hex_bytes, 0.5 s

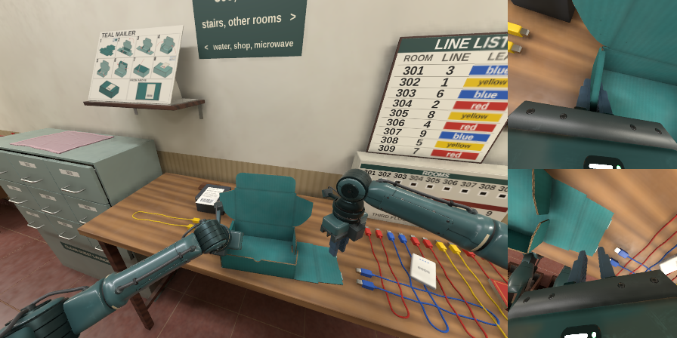R 232 429 353, 2 100 -1, 89 -2 45, 21. L -80 491 440, 10 76 64, 99 1 -17, 9. Base. Head 0 27. Camera 1336, 0 45 89, 100 0 0

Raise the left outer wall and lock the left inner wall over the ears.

78D96B96F8077ECC62FEE800800800800800800FFF800800800800800
